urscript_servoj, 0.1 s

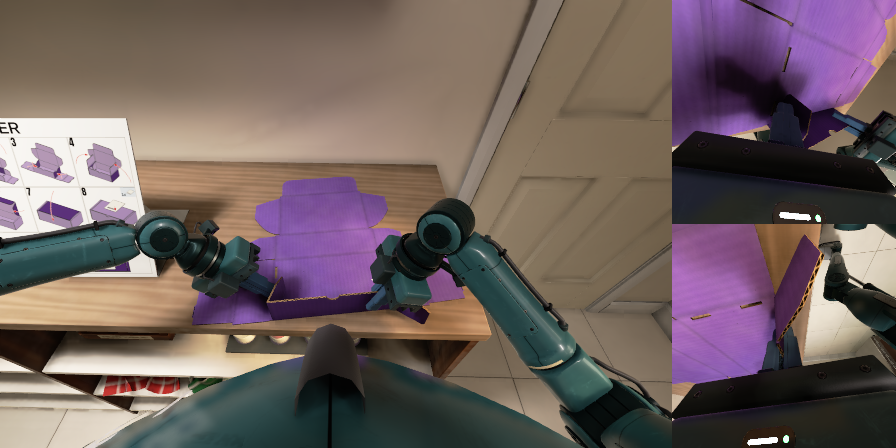R joints 20 21 -32 114 49 -103 134, 367 -71 36, -3 38 -93, -100 -10 -1, 3. L joints 62 56 -89 109 95 -44 49, 394 117 32, 1 -62 -79, 12 -78 61, 0. Torso joints 460. Base. Head -1 48. Camera 108 0 526, 67 -1 -74, -1 -100 0
servoj([0.3475, 0.3616, -0.5667, 1.9974, 0.8614, -1.7919, 2.3300]) # right
rq_move(249) # right
servoj([1.0762, 0.9734, -1.5552, 1.9061, 1.6586, -0.7750, 0.8504]) # left
rq_move(255) # left
set_torso([0.460])
set_base([0.000, 0.000, 0.0000])
set_head([-0.0140, 0.8332])

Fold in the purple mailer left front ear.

servoj([0.3419, 0.3653, -0.5688, 1.9878, 0.8622, -1.7836, 2.3143]) # right
rq_move(255) # right
servoj([1.0981, 0.9139, -1.5721, 1.9283, 1.6044, -0.8154, 0.9867]) # left
set_base([0.000, 0.000, 0.0001])
set_head([-0.0160, 0.8331])
